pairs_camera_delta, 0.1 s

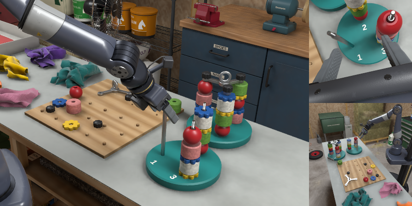R 26 25 1065, 44 56 70, 62 37 -69, 71. Base. Camera 719, 4 -89 -45

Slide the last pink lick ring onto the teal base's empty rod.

position x=-39 y=-19 z=+33 rotation rx=+0.0 ry=+0.4 rz=+0.2 | base forward=+0 left=+0 turn_left=+0.0
